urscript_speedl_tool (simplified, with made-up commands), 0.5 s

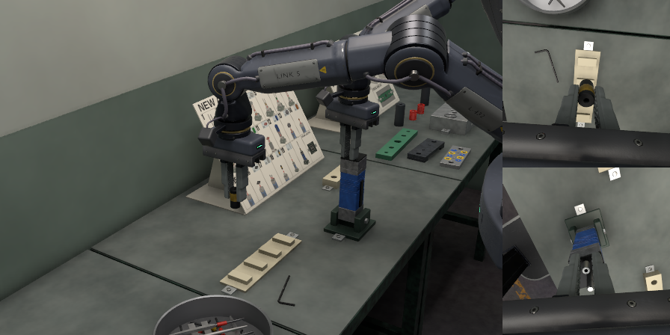R 210 521 1242, 0 100 0, -69 0 72, 14. L -39 512 1030, 0 100 0, -83 0 55, 18. Base. Camera 721, -1 41 91, 100 2 0

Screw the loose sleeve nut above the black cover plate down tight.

right: speedl(in_tool([-0.006, -0.011, 0.001, 0.00, 0.00, -1.99]), a=5)
right: rq_move(255)
left: speedl(in_tool([0.000, 0.000, 0.000, 0.00, 0.00, 0.00]), a=5)
left: rq_move(227)
set_base([0.000, 0.000, 0.000])
